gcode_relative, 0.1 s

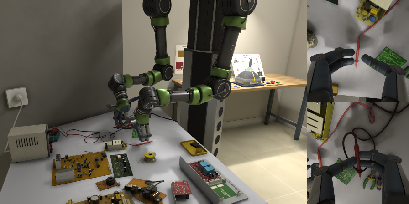R 405 -166 42, 14 8 -99, -21 -97 -11, 3, tips 0 -10 127, 12 10 130, -12 10 130. L 415 -23 31, 0 0 -100, -40 -92 0, 14, tips 0 16 129, 12 -15 131, -12 -14 130. Base. Camera 1146 644 543, -73 -60 -31, -64 77 2

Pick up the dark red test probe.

T1 G91 G1 X-6.7 Y4.2 Z3.9 A1.9 B-2.1 C-2.4 S0.0
T2 G91 G1 X0.0 Y-0.8 Z-3.5 A0.0 B0.0 C0.0 S13.9
